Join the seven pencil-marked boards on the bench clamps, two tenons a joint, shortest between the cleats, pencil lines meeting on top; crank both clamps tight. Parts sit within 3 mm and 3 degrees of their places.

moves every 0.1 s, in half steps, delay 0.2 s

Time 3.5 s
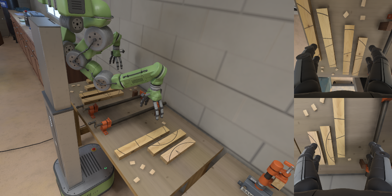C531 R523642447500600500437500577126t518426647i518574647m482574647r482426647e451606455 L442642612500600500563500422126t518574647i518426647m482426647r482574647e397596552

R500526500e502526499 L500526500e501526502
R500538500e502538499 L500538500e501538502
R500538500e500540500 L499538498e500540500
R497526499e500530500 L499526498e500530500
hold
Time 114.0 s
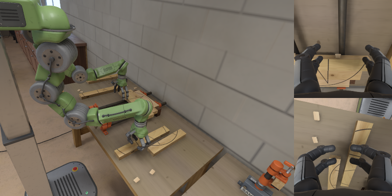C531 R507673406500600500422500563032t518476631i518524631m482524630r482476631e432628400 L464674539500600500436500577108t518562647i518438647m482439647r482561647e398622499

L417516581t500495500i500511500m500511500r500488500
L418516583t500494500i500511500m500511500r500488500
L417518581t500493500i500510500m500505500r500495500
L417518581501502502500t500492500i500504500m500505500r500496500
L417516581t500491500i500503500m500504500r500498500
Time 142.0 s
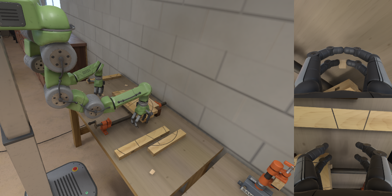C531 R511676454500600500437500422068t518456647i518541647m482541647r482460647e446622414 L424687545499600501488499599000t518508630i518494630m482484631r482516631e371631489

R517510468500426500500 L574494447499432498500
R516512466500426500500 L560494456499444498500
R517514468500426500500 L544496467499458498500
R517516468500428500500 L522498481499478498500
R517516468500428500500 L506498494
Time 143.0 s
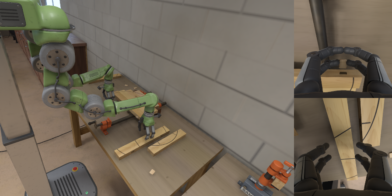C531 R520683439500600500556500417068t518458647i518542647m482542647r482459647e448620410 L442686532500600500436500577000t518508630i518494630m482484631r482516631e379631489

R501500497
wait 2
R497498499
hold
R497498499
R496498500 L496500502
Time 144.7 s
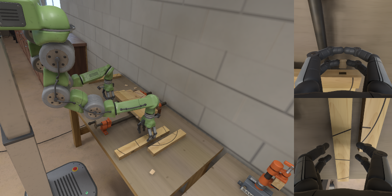C531 R521684438500600500564500423068t518458647i518542647m482542647r482459647e449620410 L442686533500600500436500577000t518508630i518494630m482484631r482516631e378631489

R497534504 L521500518
R497532504 L517500516
R496526502 L510496510
R497522499 L505494504
R496520497
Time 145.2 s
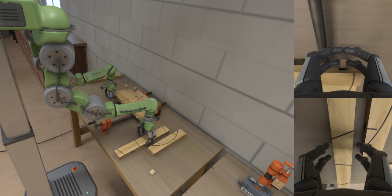C531 R521691439499600500564500423068t518458647i518542647m482542647r482459647e449622410 L446686536500600500436500577000t518508630i518494630m482484631r482516631e383630492

R497518499 L500500500
L499504503
hold
L500500500
R497500499 L500496500
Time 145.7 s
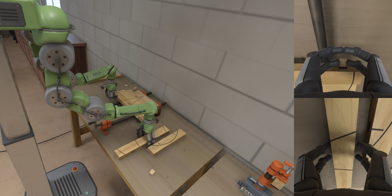C531 R520695439500600500564500423068t518458647i518542647m482542647r482459647e449623410 L447686537500600500436500577000t518508630i518494630m482484631r482516632e383630493

L501496502
L502498504
L505500504
L507500505
L509498509t500499501i500501501m500500502r500499501
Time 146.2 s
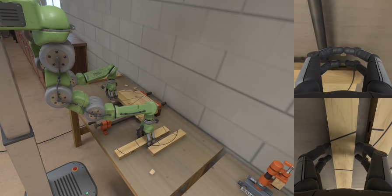C531 R520695439500600500564500423068t518458647i518542647m482542647r482459647e449623410 L448686538500600500436500577000t518508630i518494630m482488629r482512630e384629493

L509498509t500497501i500502501m500503502r500496501
Lt500496500
Lm500505500r500495500
Li500502499m500505500r500495500
Lt500498498i500505497m500502498r500498498
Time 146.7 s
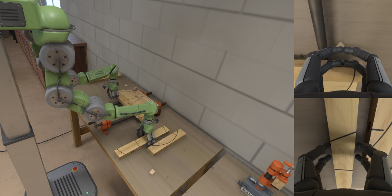C531 R520695439500600500564500423068t518458647i518542647m482542647r482459647e449623410 L449686539500600500436500577000t518506631i518494632m482491631r482508631e386628495

Rt500503500i500497500m500497500r500503500 Lt500497498i500506497m500503498r500498498
Rt500505500i500495500m500495500r500505500 Lr500498498
R500500500t500505500m500495500
Rt500505500i500495500m500495500r500505500 Li500504497
R497502499t500505500i500495500m500495500r500505500 Lt500498498
Rt500509499i500487498m500487498r500513498
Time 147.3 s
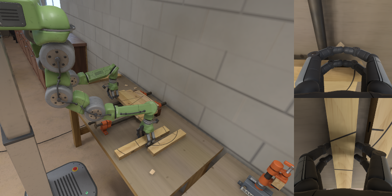C531 R520695439500600500564500423059t518462647i518538647m482537647r482463647e449623410 L449686539500600500436500577000t518506631i518494632m482493630r482507630e386628495

R497502499t500521494i500470491m500470491r500530491
Rt500531489i500457482m500457482r500543482
R497498499t500525492i500463487m500463487r500537487 Li500503498
R497490499t500520494i500470491m500470491r500530491
R497480499t500516496i500474493m500475493r500525493 Lt500498499
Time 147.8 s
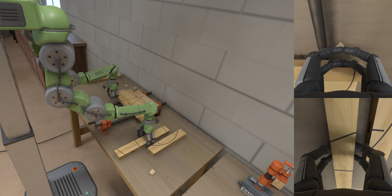C531 R520696439500600500564500423051t518467646i518534646m482534646r482466646e449623410 L449686539500600500436500577000t518507631i518494631m482493630r482507630e386628495

R500462500t500514497i500478495m500478495r500522495 L498498501
R500450500t500513497i500480495m500480495r500520495 Lt500499499
R498448501t500512498i500481496m500481496r500519496 Li500503498
R498456501
R498472501t500512497
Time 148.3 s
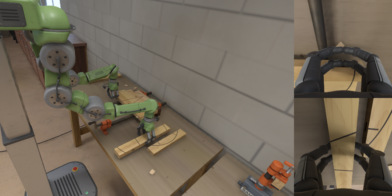C531 R520689438500600500564500423052t518466646i518534646m482534646r482466646e449621410 L450686539500600500436500577000t518507631i518494631m482493630r482507630e386628495

R497488499
hold
hold
Rt500514497i500479495m500479495r500521495 L487490489500504500500t500503503i500498502m500498503r500502503
L475480479500510500500t500525515i500473517m500475517r500525517
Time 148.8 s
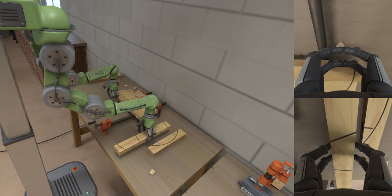C531 R520685439500600500564500423053t518466646i518534646m482534646r482466647e449620410 L450686539500600500436500577000t518507631i518494631m482493630r482507630e386628495

L469470471500530500500t500556518i500441518m500444518r500556518
L471460472500548500500t500561510i500437510m500443511r500558511
L474458473500562500500i500456499m500458500r500541500
L478462476498566501500i500481496m500480497r500520497
L482476480499568503500
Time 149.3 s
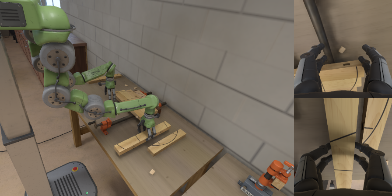C531 R520685439500600500564500423052t518466646i518534646m482534646r482466646e449620410 L444678533501600501463500593125t518571648i518430649m482435649r482566649e380629490

L488486486499568503500i500499499m500497499
L487492489500568500500
L487494489500568500500
L487496489500568500500t500499500i500501500
R497494499 L489494488500568500500
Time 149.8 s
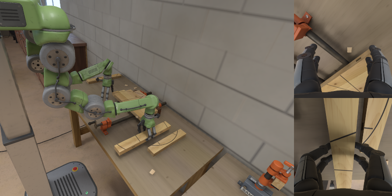C531 R520685439500600500564500423052t518466646i518534646m482534646r482466646e449620410 L440674529500600500529499596126t518575647i518425647m482426647r482574647e377627487

L490494490500566500500
L491494491500560500500
L492496493500548500500
L492498493500536500500
L495498496500520500500
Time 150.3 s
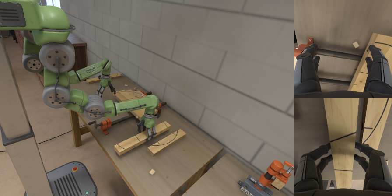C531 R520685439500600500564500423052t518466646i518534646m482534646r482466646e449620410 L438673527500600500571500571126t518574647i518427647m482426647r482574647e374626485

hold
hold
hold
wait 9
L497514499
L498530501
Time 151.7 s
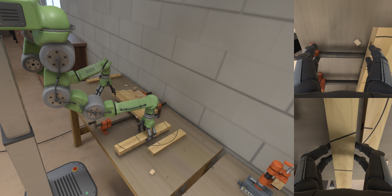C531 R520685439500600500564500423052t518466646i518534646m482534646r482466646e449620410 L438673526500600500577500564126t518574647i518427647m482426647r482574647e374625485

L500546500
L501554502
L501560502
L501560502
L501556502
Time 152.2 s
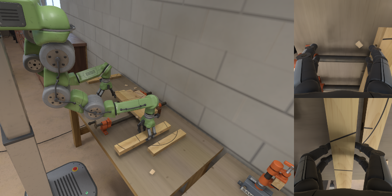C531 R520685439500600500564500423052t518466646i518534646m482534646r482466646e449620410 L439684527500600500577500564126t518574647i518427647m482426647r482574647e374629485

L501548502
L501536502
L504524503
L505516504
L504512503
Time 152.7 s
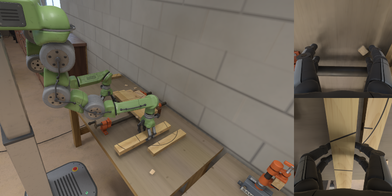C531 R520685439500600500564500423052t518466646i518534646m482534646r482466646e449620410 L440696527500600500577500564126t518574647i518427647m482426647r482574647e375631485

L496508500500500500500
L486504496
L477500494
L471498493
L469498496
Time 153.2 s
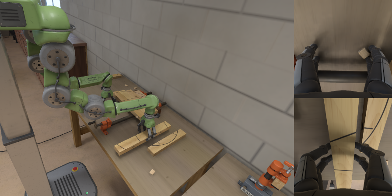C531 R520685439500600500564500423052t518466646i518534646m482534646r482466646e449620410 L438699527500600500577500564126t518574647i518427647m482426647r482574647e374632485

L468500499
L468500499
L470498498
L469498496
L467500497
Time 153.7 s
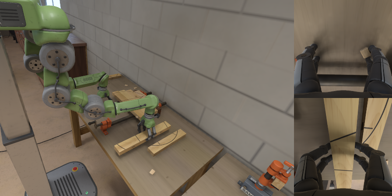C531 R520685439500600500564500423052t518466646i518534646m482534646r482466646e449620410 L432699527500600500577500564126t518574647i518427647m482426647r482574647e368633482

L468500499
L468500499
L470498498
L469500496
L471500497
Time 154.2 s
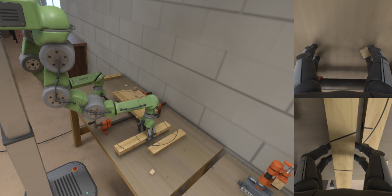C531 R520685439500600500564500423052t518466646i518534646m482534646r482466646e449620410 L424699526500600500577500564126t518574647i518427647m482426647r482574647e362633478

L477498499
L489486501
L501472502
L505462502
L504462500
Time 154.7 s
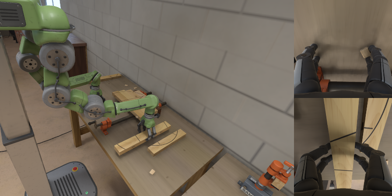C531 R520685439500600500564500423052t518466646i518534646m482534646r482466646e449620410 L419697526500600500577500564126t518574647i518427647m482426647r482574647e360632476

L502474499
hold
hold
hold
L499500507500492500500t500494500i500505500m500505500r500494500
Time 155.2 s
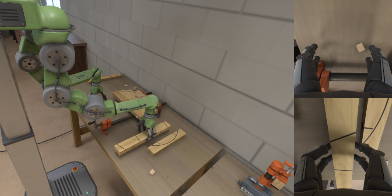C531 R520685439500600500564500423052t518466646i518534646m482534646r482466646e449620410 L420691526500600500577500564126t518574647i518427647m482426647r482574647e361631477

L502500512500482500500t500489500i500511500m500511500r500489500
L504500516500476500500t500489500i500511500m500511500r500489500
L504502516500476500500t500491499i500510499m500510499r500490499
L502502517500476500500t500494499i500510499m500511499r500490499
L501500515500476500500t500495500i500511500m500511500r500490500
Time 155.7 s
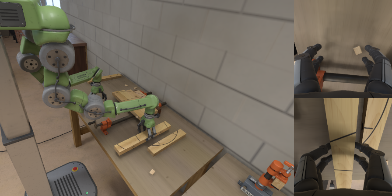C531 R520685439500600500564500423052t518466646i518534646m482534646r482466646e449620410 L421691530500600500565500576103t518560647i518441647m482441647r482559647e363632479

L504500516502476499500t500494500i500512500m500512500r500488500
L504500516502476499500t500493500i500512497m500513497r500488498
L504500516500476500500t500492500i500512493m500512493r500488494
L503502514500476500500t500492500i500513486m500513486r500488487
L503502514500476500500t500491498i500512487m500512487r500488486
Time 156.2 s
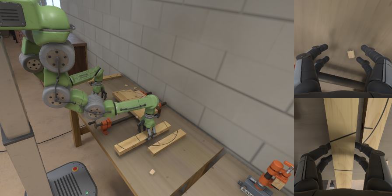C531 R520685439500600500564500423052t518466646i518534646m482534646r482466646e449620410 L423692534499600500547500588073t518550646i518460642m482461642r482540643e366632481

L503500514499476498500t500491494i500511491m500510491r500489490
L504498516499476498500t500491490i500509497m500509497r500490496
L501500515500478500500t500489487i500503499m500503499r500497499
L500500509t500489490i500503500m500503500r500496500
L499500503502496499500t500491495m500502500
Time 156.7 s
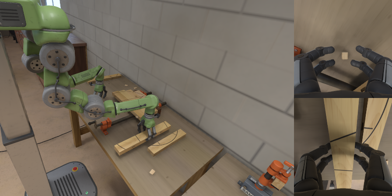C531 R520685439500600500564500423052t518466646i518534646m482534646r482466646e449620410 L424692538500600499529501596045t518535636i518474631m482474631r482526631e368632484

Lt500494498
Lt500505503i500503499m500503499r500497499
Lt500499500i500507498m500506498r500494498
Lt500497499i500500501m500499500r500501500
Li500498501m500498501r500502501
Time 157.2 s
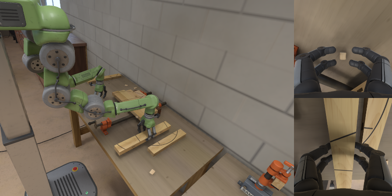C531 R520685439500600500564500423052t518466646i518534646m482534646r482466646e449620410 L424692538500600500527500596033t518528632i518479630m482479629r482521630e368632484

Lr500503501
L497500499t500499500
L496514500
L496528500
L496534500
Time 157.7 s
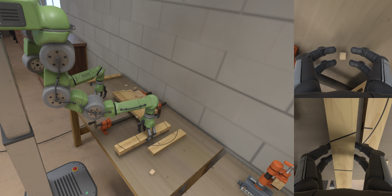C531 R520685439500600500564500423052t518466646i518534646m482534646r482466646e449620410 L424693538500600500527500596032t518524631i518476631m482476631r482524631e368632484

L496532502
L496528502
L497520499
L496512497
hold
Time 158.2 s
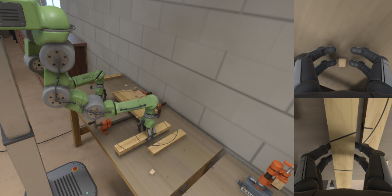C531 R520685439500600500564500423052t518466646i518534646m482534646r482466646e449620410 L424702538500600500527500596032t518524631i518476631m482476631r482524631e368633485

hold
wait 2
Lt500494500i500505500m500505500r500495500
L499498498500498500500
L499498498500496500500i500505500m500505500r500495500
Lt500498500i500505500m500505500r500495500
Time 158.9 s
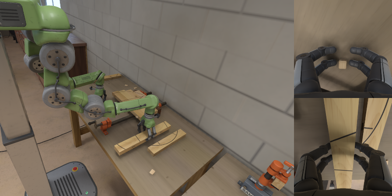C531 R520685439500600500564500423052t518466646i518534646m482534646r482466646e449620410 L424702538500600500527500596025t518520631i518479631m482479631r482521631e368634484

L499498498500496500500t500498500i500505500m500505500r500495500
Lt500498500
L497500499500496500500t500497500m500501500r500499500
Lt500500499i500502499m500503499r500497499
L497500499500496500500t500499498i500505497m500506497r500494497
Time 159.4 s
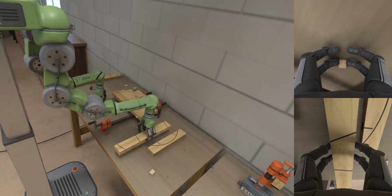C531 R520685439500600500564500423052t518466646i518534646m482534646r482466646e449620410 L424702538500600500523500597015t518516631i518485631m482484631r482516631e368634484

hold
L497492499
L497484499t500499499i500502499m500507496r500493496
L497468499i500502499m500508496r500492496
L497458499t500498500i500503499m500509496r500491496
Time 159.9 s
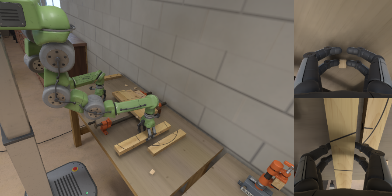C531 R520685439500600500564500423052t518466646i518534646m482534646r482466646e449620410 L424700538500600500522500598009t518515629i518490628m482484631r482516631e368633484

L497456499t500498499m500510495r500491495
L499460498i500503499r500490495
L499474498t500501503i500494504m500502500r500498500
Lt500501503i500493504
Lm500503500r500497500
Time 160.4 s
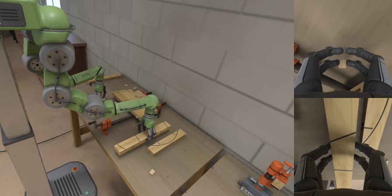C531 R520685439500600500564500423052t518466646i518534646m482534646r482466646e449620410 L424691538500600500522500598008t518514630i518490629m482484631r482516631e368632484

Lm500503499r500497499
Li500499500
L499498498500498500500t500497500i500503500
L505496497500486500500t500495500i500505500m500502499r500498499
L515494494500474500500i500505500
L527492492500458500500t500496500i500505500
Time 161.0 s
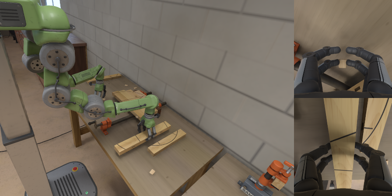C531 R520685439500600500564500423052t518466646i518534646m482534646r482466646e449620410 L424691538500600500518500598007t518511631i518488631m482484632r482516632e368632484

L535488490500446500500t500497500i500505500
L542486489499438498500t500497500i500505500
L543486486499434498500t500497500
L543486486500434500500t500500499i500502498m500503498r500497498
L538486486500438500500t500500498i500503497m500505497r500495497
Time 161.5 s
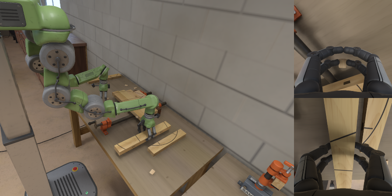C531 R520685439500600500564500423052t518466646i518534646m482534646r482466646e449620410 L434688535500600500470500596000t518507631i518494632m482484632r482516632e374632487

L531488490500450500500
L521490493501464497500t500499499
L509496495499480498500
hold
L498498501500500500500
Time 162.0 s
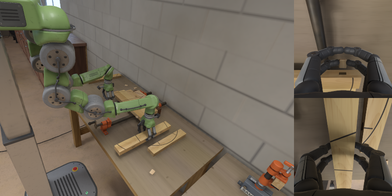C531 R520685439500600500564500423052t518466646i518534646m482534646r482466646e449620410 L442686533500600500436500577000t518508630i518495630m482484631r482516631e378631489

hold
hold
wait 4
L506498506
L517498514
L518498517
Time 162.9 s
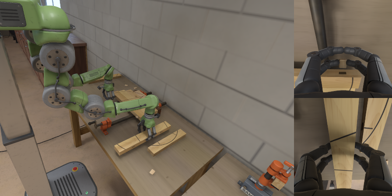C531 R520685439500600500564500423052t518466646i518534646m482534646r482466646e449620410 L442686533500600500436500577000t518508630i518495630m482484631r482516631e379631489

L516498517
L509498509
L505496504
hold
L498500501
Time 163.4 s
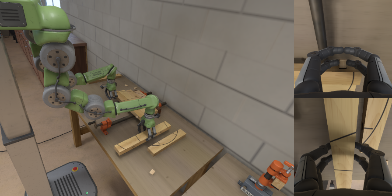C531 R520685439500600500564500423052t518466646i518534646m482534646r482466646e449620410 L446686536499600500436500577000t518508630i518495630m482484631r482516631e383629492

L498504501
hold
hold
L498496501
L501496502
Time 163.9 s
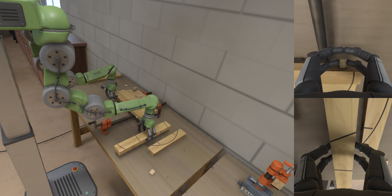C531 R520685439500600500564500423052t518466646i518534646m482534646r482466646e449620410 L447686537500600500436500577000t518508630i518495630m482484631r482516631e383629493

hold
L505498504
L507498508
L509498509
L508500507
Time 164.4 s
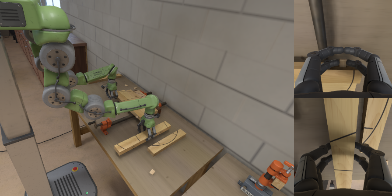C531 R520685439500600500564500423052t518466646i518534646m482534646r482466646e449620410 L448686538500600500436500577000t518508630i518495630m482484631r482516631e385628494

L505498504
L501498502
hold
hold
hold
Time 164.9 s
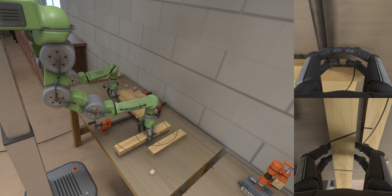C531 R520685439500600500564500423052t518466646i518534646m482534646r482466646e449620410 L449686539500600500436500577000t518508630i518495630m482484631r482516631e386628495

L497496499t500503500i500497499m500502498r500498498
Lt500510501i500488501m500496499r500504499
L497494499t500515501i500482501m500492500r500507500
Lm500491500r500508500
L497494499t500507500i500491500r500505500
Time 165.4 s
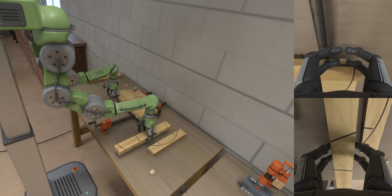C531 R520685439500600500564500423052t518466646i518534646m482534646r482466646e449620410 L449685539500600500436500577017t518517631i518485631m482481630r482519631e386628495

L494486497m500498500
L490476494
L489462492
L490452494
L490452494
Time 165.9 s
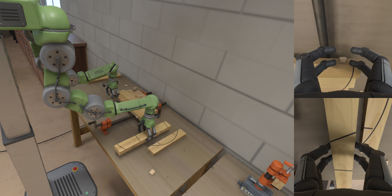C531 R520685439500600500564500423052t518466646i518534646m482534646r482466646e449620410 L448681538500600500436500577032t518524631i518476631m482476631r482524631e385627494

L491462496
L495478498
hold
hold
hold
